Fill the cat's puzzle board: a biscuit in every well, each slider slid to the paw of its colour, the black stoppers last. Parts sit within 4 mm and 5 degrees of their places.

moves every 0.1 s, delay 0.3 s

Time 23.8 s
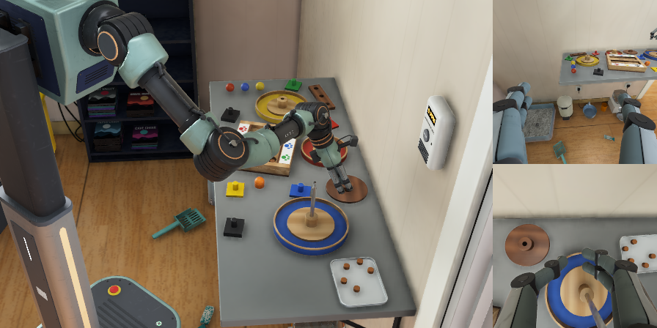C539 R568770562543590492505489401021t500481646i512519647m488518646e487704512 L397754728594534501498508400126t500575645i512426647m488426647e301713662

R504509445498510500500
R502511445498510499500
R500512447498509499500
R499514448498509499500
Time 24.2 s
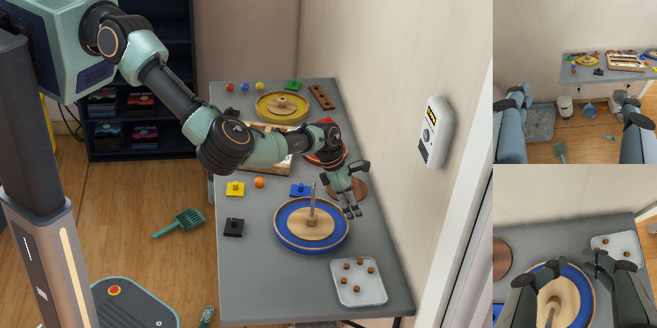C539 R572774539541590485492488401021t500481646i512519647m488518646e490691503 L397754728594534501498508400126t500575645i512426647m488426647e301713662

R498516449498509499500
R498516455498509499500
R497517462498508499500
R498517470499506499500
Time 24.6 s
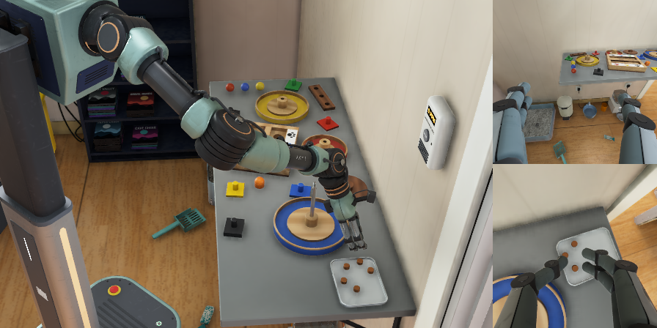C539 R572779517540589478479485403021t500481646i512519647m488518646e490684499 L397754728594534501498508400126t500575645i512426647m488426647e301713662

R498516479499504499500
R498513487
R498511493
R499505497
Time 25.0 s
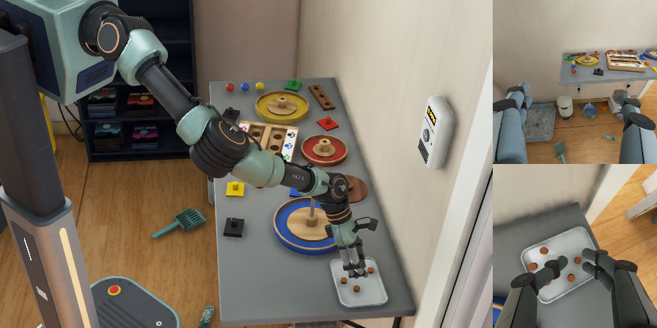C539 R571787502538588472469484406021t500481646i512519647m488518646e487689498 L397754728594534501498508400126t500575645i512426647m488426647e301713662

R499502499
hold
hold
hold
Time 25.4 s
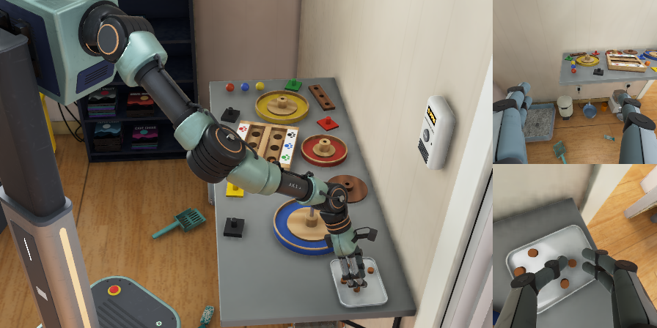C539 R571791500538588471468483407021t500481646i512519647m488518646e485694500 L397754728594534501498508400126t500575645i512426647m488426647e301714662

hold
hold
R498498500
hold
R498498500
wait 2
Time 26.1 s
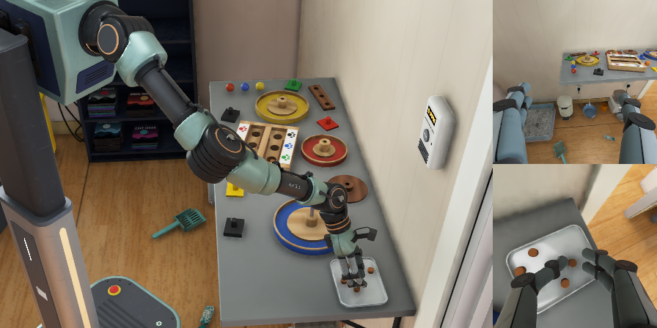C539 R571791500538588471468483407021t500481646i512519647m488518646e485694500 L397754728594534501498508400126t500575645i512426647m488426647e301714662

R499508499500501500500
R500516499499502499500
R499518500
R499512500500501500500
R499506500
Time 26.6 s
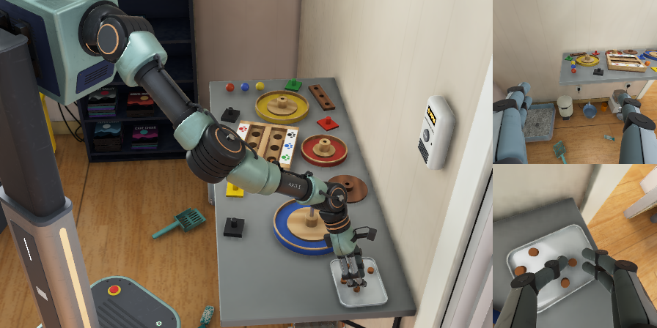C539 R571791500538588471467483407021t500481646i512519647m488518646e485695501 L397754728594534501498508400126t500575645i512426647m488426647e301713662

R499502500
hold
Rt500499500
Rt500504500i500496500m500497500
